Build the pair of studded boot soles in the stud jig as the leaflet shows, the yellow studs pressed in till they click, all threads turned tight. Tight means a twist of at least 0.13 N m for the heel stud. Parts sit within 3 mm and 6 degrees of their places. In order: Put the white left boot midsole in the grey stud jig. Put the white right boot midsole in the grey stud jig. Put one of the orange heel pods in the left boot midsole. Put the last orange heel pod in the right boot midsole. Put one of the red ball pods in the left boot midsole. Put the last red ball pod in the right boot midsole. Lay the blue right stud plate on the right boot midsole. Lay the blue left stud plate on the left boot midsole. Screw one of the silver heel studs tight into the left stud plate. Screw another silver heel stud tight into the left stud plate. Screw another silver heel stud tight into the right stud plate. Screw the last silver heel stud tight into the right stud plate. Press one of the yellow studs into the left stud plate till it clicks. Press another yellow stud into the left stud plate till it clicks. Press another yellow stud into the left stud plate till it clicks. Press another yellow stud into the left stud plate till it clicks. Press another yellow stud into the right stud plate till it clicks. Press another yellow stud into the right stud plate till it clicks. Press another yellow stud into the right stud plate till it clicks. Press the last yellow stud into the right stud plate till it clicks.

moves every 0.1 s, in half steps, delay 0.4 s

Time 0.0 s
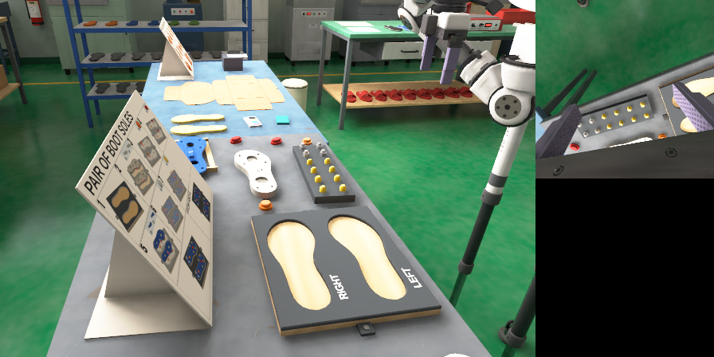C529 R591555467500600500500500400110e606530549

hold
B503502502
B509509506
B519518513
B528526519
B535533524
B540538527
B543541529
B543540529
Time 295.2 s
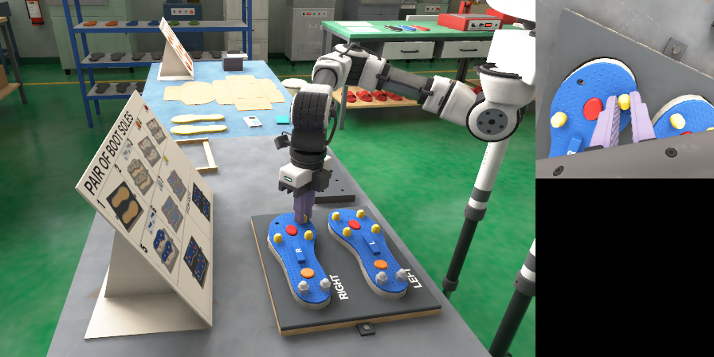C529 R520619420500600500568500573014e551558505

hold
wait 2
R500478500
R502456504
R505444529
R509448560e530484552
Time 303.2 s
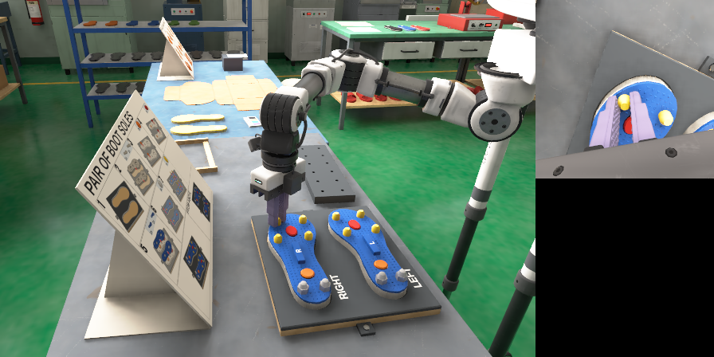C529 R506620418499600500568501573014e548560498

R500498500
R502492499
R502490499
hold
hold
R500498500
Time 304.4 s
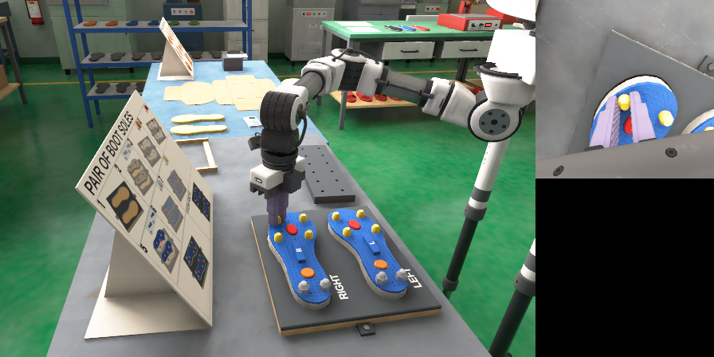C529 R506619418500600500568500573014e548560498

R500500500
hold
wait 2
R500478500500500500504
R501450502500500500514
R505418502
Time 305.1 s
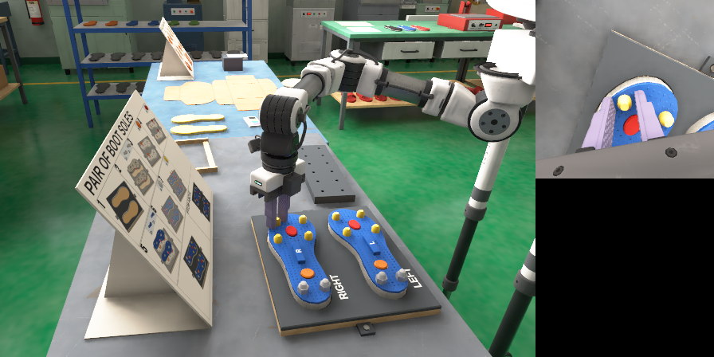C529 R506620418500600500568500573025e547560498

R513402505500500500532
R533400513e519456516
R556410524500500500540
R580430533500500500530
R592444538500500500536
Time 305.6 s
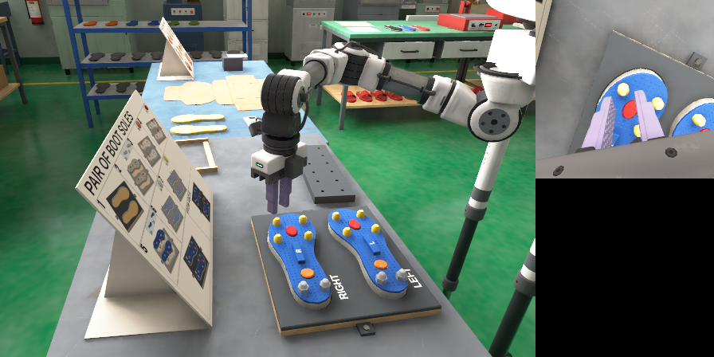C529 R507606418500600500568500573035e549553498

R597454540
R592458538501498497518
R576466530
R555476522
R530488512e510500515
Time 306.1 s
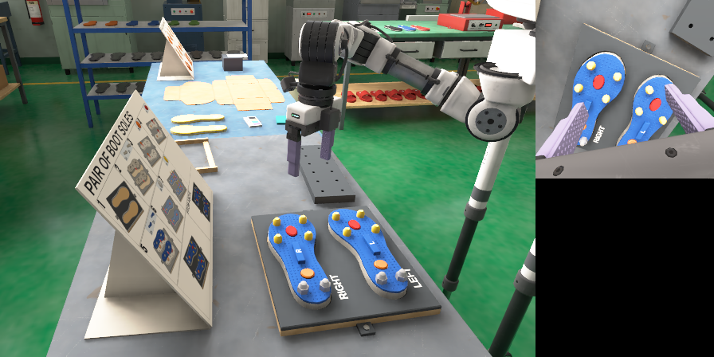C529 R529587427499600500568501573107e558543510

hold
hold
hold
hold
hold
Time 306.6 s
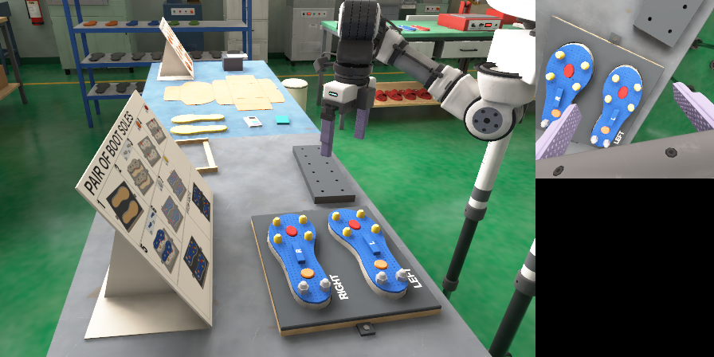C529 R539582431500600500567500574110e563541516

hold
hold
hold
hold
hold
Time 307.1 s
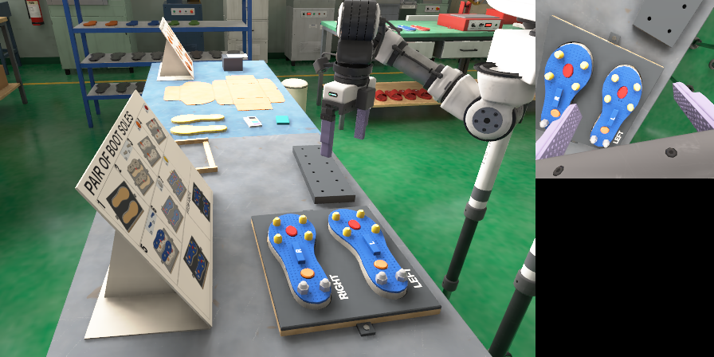C529 R539582431500600500567500574110e563541516

hold
hold
hold
hold
hold
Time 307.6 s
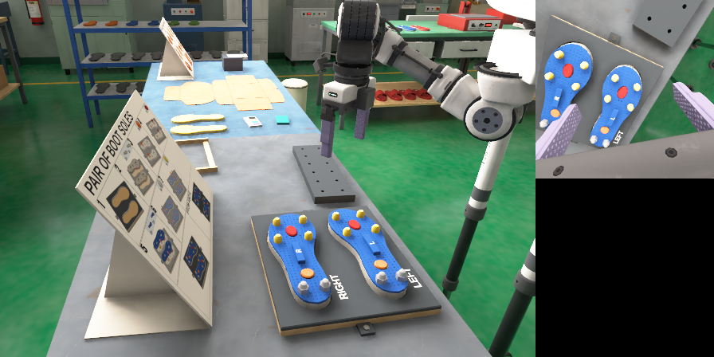C529 R539582431500600500567500574110e563541516

done
